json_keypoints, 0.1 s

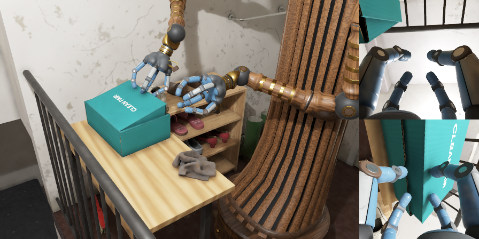R 569 -348 156, 61 7 -79, 63 -64 44, 69, tips 0 -45 178, 44 0 179, -1 44 179, -40 2 178. L 534 -74 214, 99 3 -14, -11 74 -67, 50, tips 0 35 179, 35 0 179, 0 -35 179, -35 0 178. Base. Camera 1120 840 777, -45 -73 -51, -85 52 1
{"right": {"points": [495.0, -356.7, 250.1, 540.3, -319.8, 136.2, 596.9, -377.0, 175.2], "thumb": [0.0, -44.6, 178.4], "index": [44.2, -0.3, 179.2], "middle": [-0.6, 44.5, 179.3], "ring": [-40.2, 1.6, 177.7]}, "left": {"points": [415.1, -77.8, 230.5, 530.0, -48.5, 190.8, 537.9, -100.3, 237.5], "thumb": [0.0, 35.1, 179.1], "index": [34.7, -0.1, 179.0], "middle": [-0.3, -34.8, 178.7], "ring": [-35.3, -0.1, 178.4]}, "base": [0.0, 0.0, 0.000]}

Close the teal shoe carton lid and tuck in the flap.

{"right": {"points": [493.2, -357.0, 238.9, 538.9, -320.5, 125.3, 594.3, -376.5, 163.2], "thumb": [0.0, -44.5, 178.3], "index": [43.8, -0.5, 178.9], "middle": [-1.7, 42.6, 178.7], "ring": [-43.4, 0.4, 178.3]}, "left": {"points": [415.6, -77.9, 230.5, 530.4, -48.6, 190.8, 538.4, -100.3, 237.4], "thumb": [0.0, 35.3, 178.9], "index": [35.4, 0.2, 178.7], "middle": [-0.1, -35.3, 178.6], "ring": [-35.8, 0.2, 178.6]}, "base": [-0.1, 0.0, 0.000]}
